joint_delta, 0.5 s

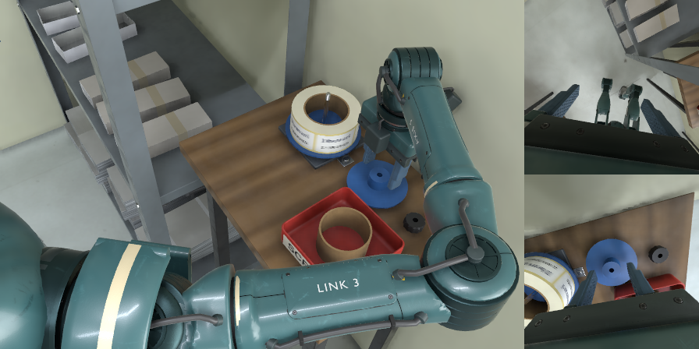R joints 120 77 -118 91 -84 91 -118, 426 -484 54, 0 0 -100, -76 -65 0, 54. L joints 143 35 -111 98 -47 97 -123, 388 152 269, 0 0 -100, 0 -100 0, 110. Torso joints 244. Base. Camera -138 -362 712, 62 9 -78, 15 -99 1

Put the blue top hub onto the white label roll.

R479502492505494471501500 B500500500
